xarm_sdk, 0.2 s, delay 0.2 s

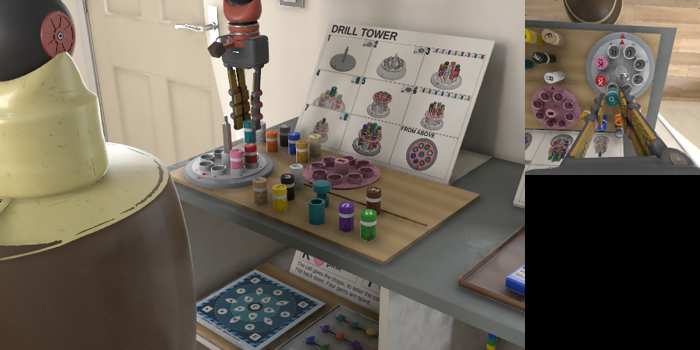R 591 212 116, -1 0 -100, -10 100 0, 25. Base. Camera -297 -745 550, 64 66 -40, 71 -71 -5
arm.set_servo_cartesian([591.4, 211.9, 116.0, -179.8, -0.4, -174.4])
arm.set_gripper_position(160)
base.move(0.0, 0.0, 0.0)

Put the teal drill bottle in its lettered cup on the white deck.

arm.set_servo_cartesian([591.3, 211.6, 80.8, -179.9, -0.1, -174.4])
arm.set_gripper_position(109)
